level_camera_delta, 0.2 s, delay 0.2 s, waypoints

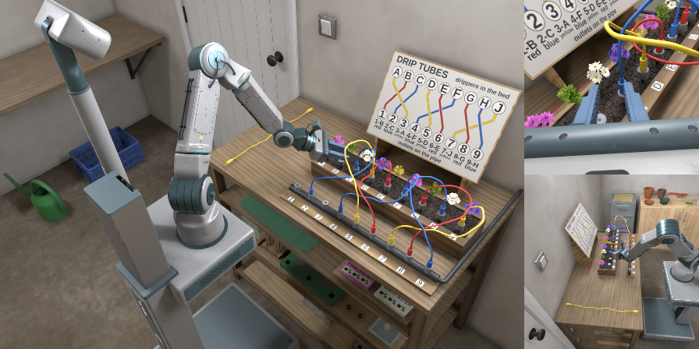R 190 994 1156, 90 43 -3, -7 8 -99, 30. Base. Camera 1149, -6 68 73, 100 9 0

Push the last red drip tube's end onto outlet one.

R480426587540527503500 B500500500
